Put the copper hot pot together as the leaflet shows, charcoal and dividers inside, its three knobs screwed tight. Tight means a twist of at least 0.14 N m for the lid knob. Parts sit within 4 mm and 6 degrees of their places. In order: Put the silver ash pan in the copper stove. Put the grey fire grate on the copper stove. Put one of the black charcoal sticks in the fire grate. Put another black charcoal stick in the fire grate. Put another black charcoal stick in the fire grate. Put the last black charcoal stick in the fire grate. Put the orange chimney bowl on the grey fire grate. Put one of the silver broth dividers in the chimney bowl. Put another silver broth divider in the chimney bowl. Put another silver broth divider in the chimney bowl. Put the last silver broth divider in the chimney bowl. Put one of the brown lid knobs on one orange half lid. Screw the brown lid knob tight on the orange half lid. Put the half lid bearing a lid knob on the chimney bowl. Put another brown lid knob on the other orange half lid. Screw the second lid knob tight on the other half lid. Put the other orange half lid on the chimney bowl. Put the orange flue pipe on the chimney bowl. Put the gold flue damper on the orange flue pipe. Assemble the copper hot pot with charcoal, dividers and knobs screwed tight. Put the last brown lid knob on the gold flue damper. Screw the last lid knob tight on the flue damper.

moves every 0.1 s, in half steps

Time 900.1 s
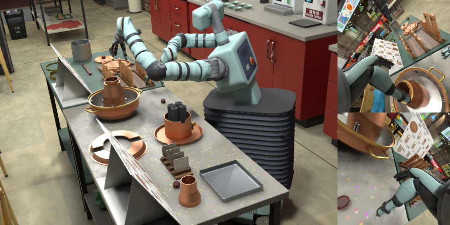C526 R465714781500600500405500532081t513489603i518589604m504590605e507672847 L426658746500600501565501424081t513511603i518411604m503410606e475655679

hold
hold
hold
hold
hold
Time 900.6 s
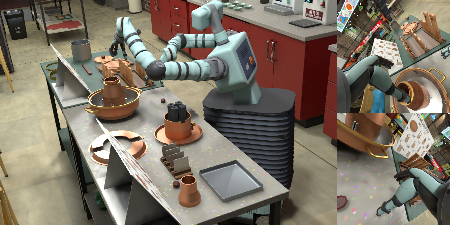C526 R465714782500600500405500532081t513489603i518589604m504590605e507672847 L426658747500600501565500424081t513511603i518411604m503410606e475655679

hold
hold
hold
hold
hold
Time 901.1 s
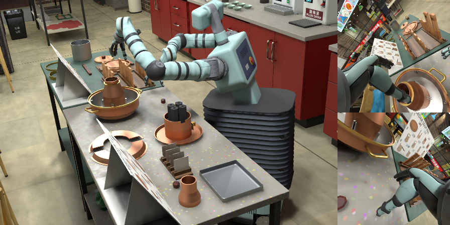C526 R464714782500600500405500532081t513489603i518589604m504590605e507672847 L426658747501600501565500424081t513511603i518411604m503410606e475655679

hold
hold
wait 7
B499501500
B492509500
B483519501
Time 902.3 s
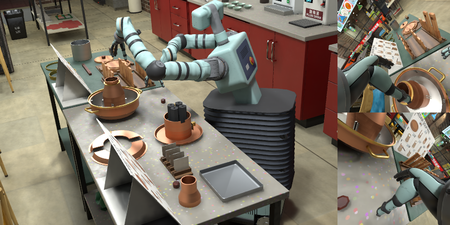C526 R465715780500600499405501532081t513489603i518589604m504590605e508672845 L426659745501600500565499424081t513511603i518411604m503410606e476655677

B478524501
B480522501
B489513500
hold
hold
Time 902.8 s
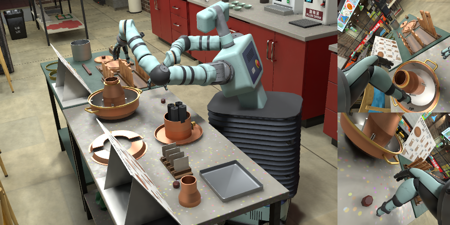C526 R469714769500600500405500532081t513489603i518589604m504590605e512673834 L430658734501600501565500424081t513511603i518411604m503410606e479655666

hold
hold
hold
hold
hold
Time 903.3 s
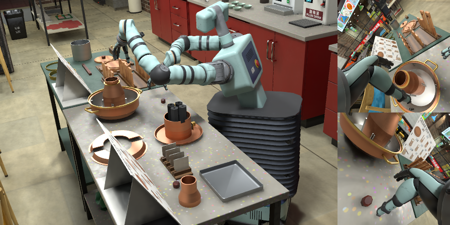C526 R469714769500600500405500532081t513489603i518589604m504590605e511672834 L430658733500600501565500424081t513511603i518411604m503410606e480655666

hold
hold
hold
hold
hold
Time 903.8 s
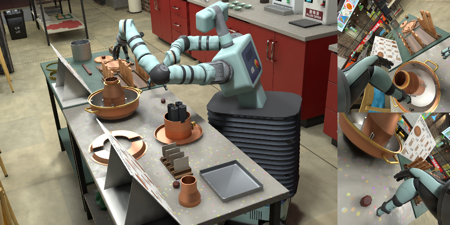C526 R469714769500600500405500532081t513489603i518589604m504590605e511672834 L430658734500600501565500424081t513511603i518411604m503410606e479655666

B501499500
B507493500
B516483499
B522476499
B522477499
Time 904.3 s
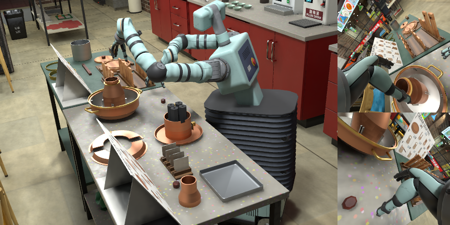C526 R465714780500600500405500532081t513489603i518589604m504590605e508673843 L426658745501600500565500424081t513511603i518411604m503410606e476655675

B514485499
hold
hold
hold
hold
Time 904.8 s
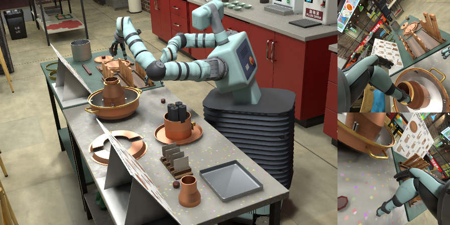C526 R465714782500600500405500532081t513489603i518589604m504590605e507672847 L426658746500600501565501424081t513511603i518411604m503410606e475655679

hold
hold
hold
hold
hold
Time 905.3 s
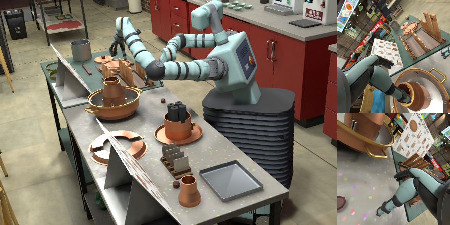C526 R464714783500600500405500532081t513489603i518589604m504590605e507672847 L425658747500600501564500424081t513511603i518411604m503410606e474655680

hold
hold
hold
hold
hold
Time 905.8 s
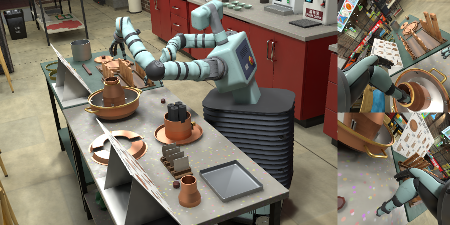C526 R464714783500600500405500532081t513489603i518589604m504590605e507672848 L425658748501600501564500424081t513511603i518411604m503410606e474655680

hold
hold
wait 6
B499501500
B493507500
B484516501
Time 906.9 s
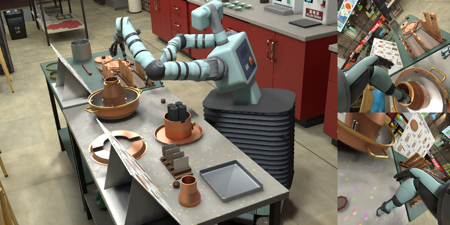C526 R465715781500600499405501532081t513489603i518589604m504590605e507672846 L426659746501600500564499424081t513511603i518411604m503410606e475655678

B477523501
B476524501
B483517501
hold
hold
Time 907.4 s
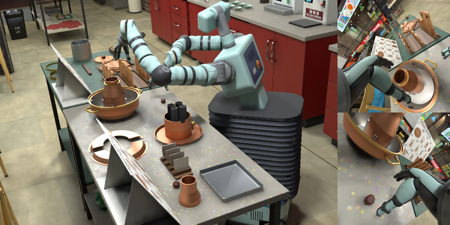C526 R470714768500600500405500532081t513489603i518589604m504590605e512673834 L431658732500600501565500424081t513511603i518411604m503410606e480655666

hold
hold
hold
hold
hold
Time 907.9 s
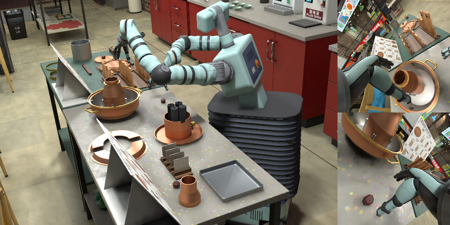C526 R470714768500600500405500532081t513489603i518589604m504590605e512672833 L431658732500600501565500424081t513511603i518411604m503410606e480655665

hold
hold
hold
hold
hold
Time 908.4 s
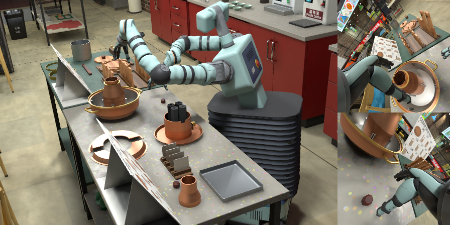C526 R470714769500600500405500532081t513489603i518589604m504590605e512672834 L431658733501600501565500424081t513511603i518411604m503410606e480655665

hold
B506494500
B516485499
B524478499
B525477499
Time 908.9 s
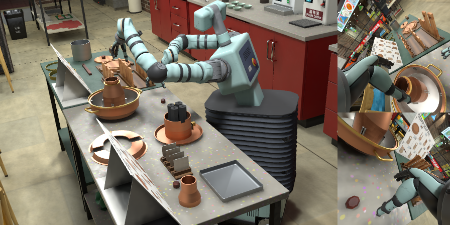C526 R465714779500600500405500532081t513489603i518589604m504590605e509673842 L426658744501600500565500424081t513511603i518411604m503410606e476655674

B517484499
hold
hold
hold
hold
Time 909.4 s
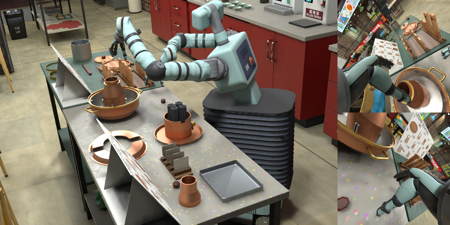C526 R464714781500600500405500532081t513489603i518589604m504590605e506672847 L426658745500600501565501424081t513511603i518411604m503410606e474655678

hold
hold
hold
hold
hold
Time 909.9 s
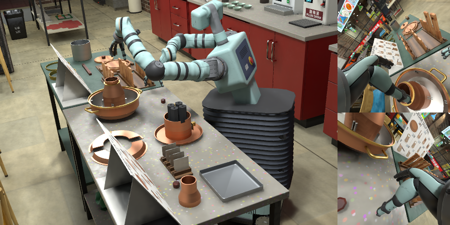C526 R464714782500600500405500532081t513489603i518589604m504590605e506672847 L425658747500600501564500424081t513511603i518411604m503410606e474655679

hold
hold
hold
hold
hold
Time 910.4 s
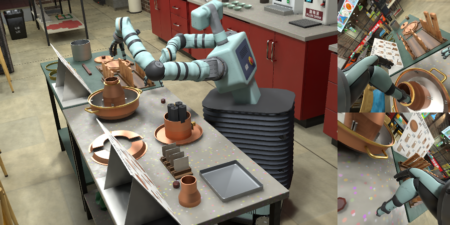C526 R464714782500600500405500532081t513489603i518589604m504590605e506672847 L425658747501600501564500424081t513511603i518411604m503410606e474655679

hold
hold
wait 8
B497503500
B489512500
B480521500
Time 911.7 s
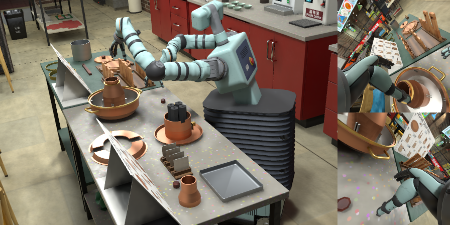C526 R464715780500600499405501532081t513489603i518589604m504590605e507672844 L426659746501600500564499424081t513511603i518411604m503410606e475655676

B476525501
B480521501
B490511500
hold
hold
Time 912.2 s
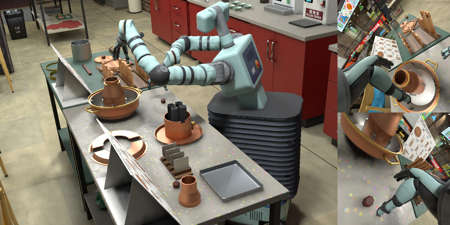C526 R469714769500600500405500532081t513489603i518589604m504590605e512673834 L430659734501600500565500424081t513511603i518411604m503410606e479655666

hold
hold
hold
hold
hold
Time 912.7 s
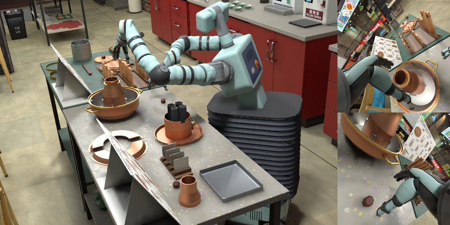C526 R469714768500600500405500532081t513489603i518589604m504590605e511672833 L430658733500600501565500424081t513511603i518411604m503410606e479655665

hold
hold
hold
hold
hold
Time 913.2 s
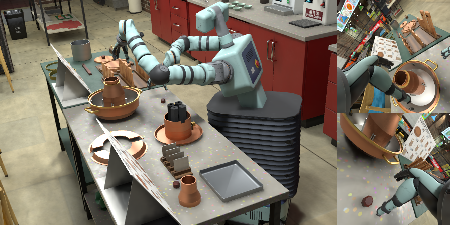C526 R469714768500600500405500532081t513489603i518589604m504590605e511672833 L430658733500600501565500424081t513511603i518411604m503410606e479655665

hold
B505494500
B514484499
B521476499
B523473499
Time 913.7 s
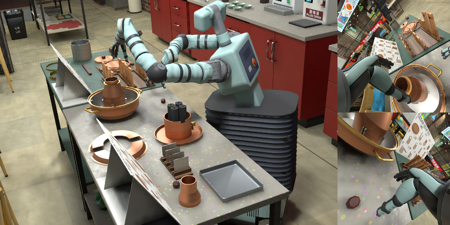C526 R466714779500600500405500532081t513489603i518589604m504590605e509673842 L427658743501600500564500423081t513511603i518411604m503410606e476655674

B518478499
R506494494 B509490499
hold
hold
hold
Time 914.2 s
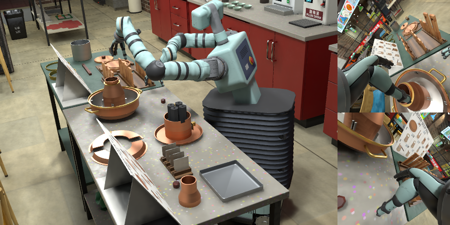C526 R465714783500600500405500532081t513489603i518589604m504590605e507672848 L426658747500600501564501423081t513511603i518411604m503410606e474655680

hold
hold
hold
hold
hold
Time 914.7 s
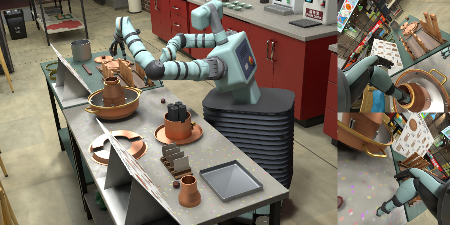C526 R464714784500600500405500533081t513489603i518589604m504590605e507672848 L425658748500600501564500423081t513511603i518411604m503410606e474655680

hold
hold
hold
hold
hold
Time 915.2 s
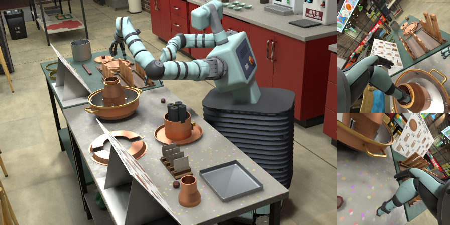C526 R464714784500600500405500533081t513489603i518589604m504590605e507672848 L425658749501600501564500423081t513511603i518411604m503410606e474655680

hold
hold
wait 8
B495505500
B486516501
B478525501
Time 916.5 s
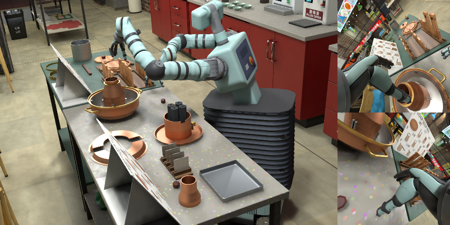C526 R465715781500600499405501533081t513489603i518589604m504590605e508672844 L426659746501600500564499423081t513511603i518411604m503410606e476655676

B476527501
B482521501
B492510500
hold
hold
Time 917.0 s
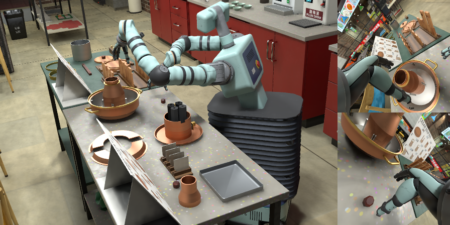C526 R469714769500600500405500532081t513489603i518589604m504590605e512673834 L430658733501600501564500423081t513511603i518411604m503410606e478655666

hold
hold
hold
hold
hold
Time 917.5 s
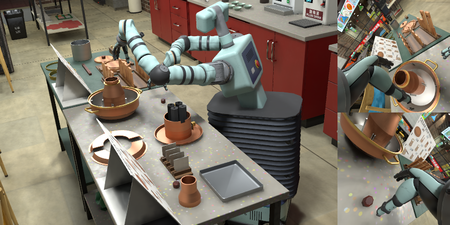C526 R469714768500600500405500532081t513489603i518589604m504590605e512672833 L430658733500600501564500424081t513511603i518411604m503410606e479655665

hold
hold
hold
hold
hold
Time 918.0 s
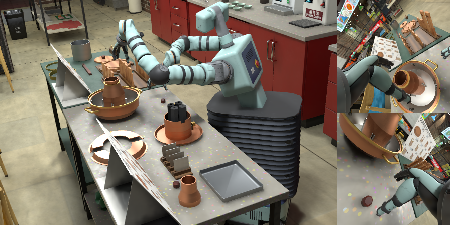C526 R469714769500600500405500532081t513489603i518589604m504590605e512672833 L430658733500600501564500424081t513511603i518411604m503410606e479655665

hold
hold
B506494500
B516484500
B523477500
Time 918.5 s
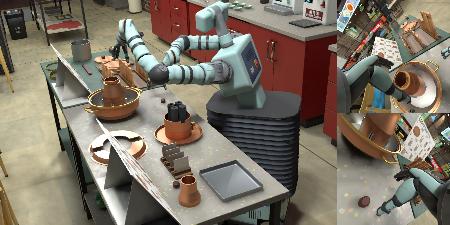C526 R468714770500600501405500532081t513489603i518589604m504590605e510672838 L430658734500600501564501424081t513511603i518411604m503410606e477655670

B523476500
B517482500
hold
hold
hold
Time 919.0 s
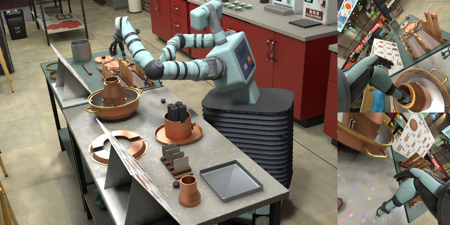C526 R464714783500600500405500532081t513489603i518589604m504590605e506672847 L425658747500600500564500424081t513511603i518411604m503410606e474655679

hold
L496502512
hold
hold
hold
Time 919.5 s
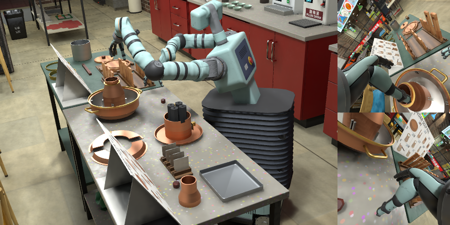C526 R463714783500600500405500532081t513489603i518589604m504590605e506672847 L424658747501600500564500423081t513511603i518411604m503410606e474655679

hold
hold
hold
hold
hold
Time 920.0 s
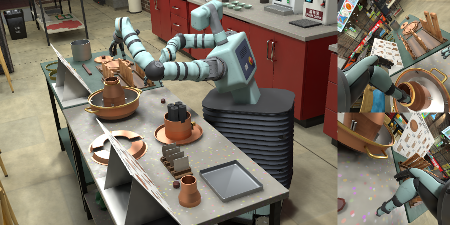C526 R463714782500600500405500532081t513489603i518589604m504590605e506672847 L425658747501600500564500424081t513511603i518411604m503410606e474655679

hold
hold
hold
hold
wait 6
B498502500
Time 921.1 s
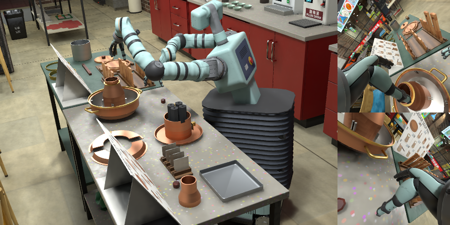C526 R463714782500600500405500532081t513489603i518589604m504590605e506672847 L425658747501600500564500424081t513511603i518411604m503410606e474655679

B490509499
B481519499
B476524499
B478521499
B488511500
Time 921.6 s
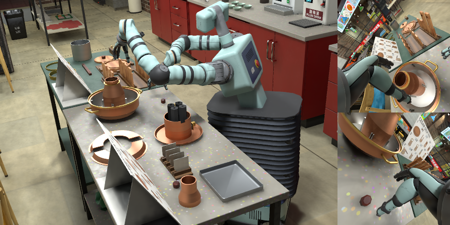C526 R470713768500600501405499533081t513489603i518589604m504590605e512672835 L431658732500600501564501423081t513511603i518411604m503410606e479655667

hold
hold
hold
hold
hold
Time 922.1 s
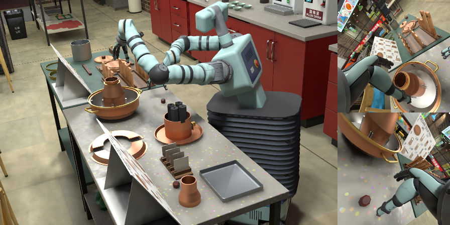C526 R469714770500600500405500533081t513489603i518589604m504590605e512672834 L430658734500600501564500423081t513511603i518411604m503410606e479655666

hold
hold
hold
hold
hold
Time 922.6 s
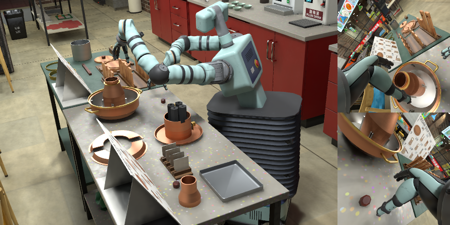C526 R469714770500600500405500533081t513489603i518589604m504590605e512672834 L430658735501600500564500423081t513511603i518411604m503410606e479655666

hold
hold
B502498500
B509490500
B519480501
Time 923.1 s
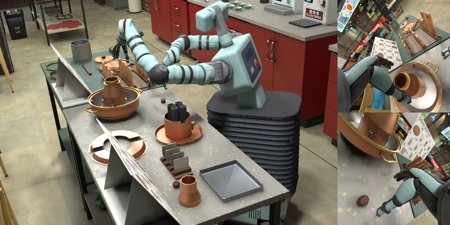C526 R468714772500600501405500533081t513489603i518589604m504590605e511672837 L429658737500600501564501423081t513511603i518411604m503410606e478655669

B525475501
B523477501
B514485500
hold
hold
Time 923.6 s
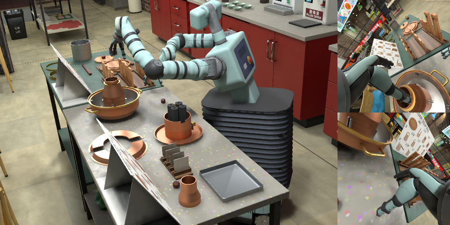C526 R464714784500600500405500532081t513489603i518589604m504590605e506672849 L425658749500600500564500423081t513511603i518411604m503410606e474655680

hold
hold
hold
hold
hold
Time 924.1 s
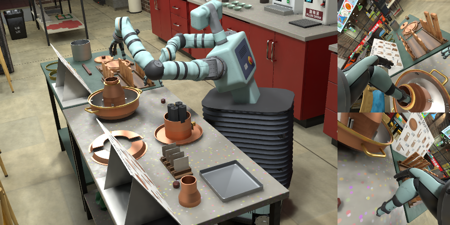C526 R463714784500600500405500532081t513489603i518589604m504590605e506672849 L424658749501600500564500423081t513511603i518411604m503410606e473655681

hold
hold
hold
hold
hold
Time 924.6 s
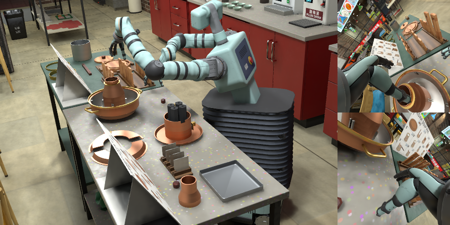C526 R463714784500600500405500532081t513489603i518589604m504590605e506672849 L425658749501600500564500423081t513511603i518411604m503410606e474655681

hold
hold
hold
hold
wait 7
B495505500
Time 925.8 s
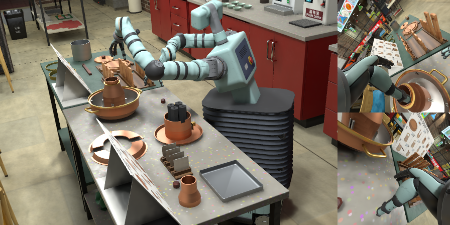C526 R463714784500600500405500532081t513489603i518589604m504590605e506672849 L425658749501600500564500423081t513511603i518411604m503410606e474655681

B486516501
B478524501
B476526501
B481521502
B490510501
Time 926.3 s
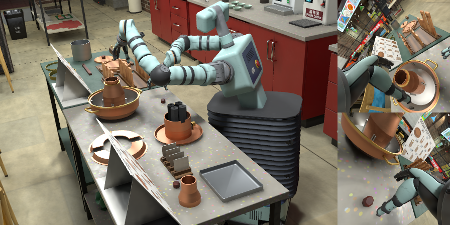C526 R469713767500600501405499532081t513489603i518589604m504590605e511672834 L431658731500600501565501424081t513511603i518411604m503410606e479655666

hold
hold
hold
hold
hold
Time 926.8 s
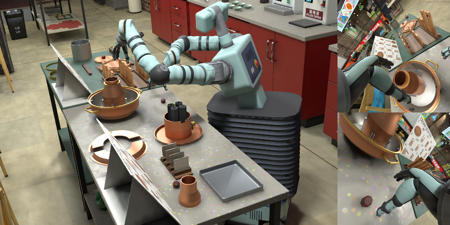C526 R469714768500600500405500532081t513489603i518589604m504590605e511672833 L430658733500600501565500424081t513511603i518411604m503410606e479655665

hold
hold
hold
hold
hold
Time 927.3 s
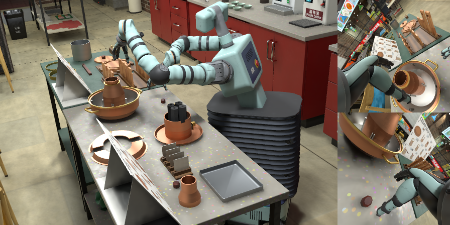C526 R469714769500600500405500532081t513489603i518589604m504590605e511672834 L430658733501600501565500424081t513511603i518411604m503410606e479655665

hold
B504496500
B512487500
L500498507 B521478500
R499500510 B524475500
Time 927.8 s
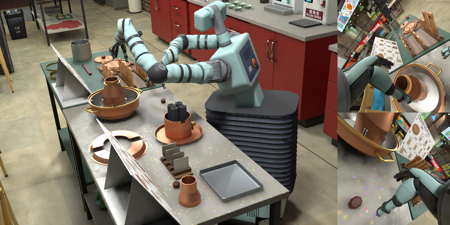C526 R467714775500600500405500532081t513489603i518589604m504590605e509673841 L428658739500600501565501424081t513511603i518411604m503410606e476655673

B520480500
B510490500
hold
hold
hold
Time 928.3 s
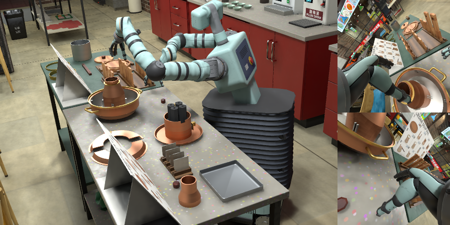C526 R464714781500600500405500532081t513489603i518589604m504590605e506672847 L426658746500600501565501424081t513511603i518411604m503410606e475655678

hold
hold
hold
hold
hold
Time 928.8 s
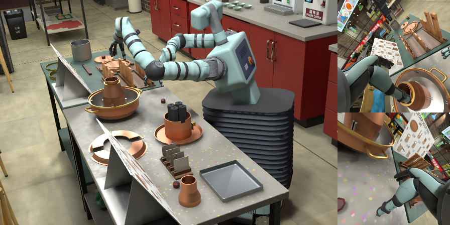C526 R463714782500600500405500532081t513489603i518589604m504590605e506672847 L425658747501600501565500424081t513511603i518411604m503410606e474655679

hold
hold
hold
hold
hold
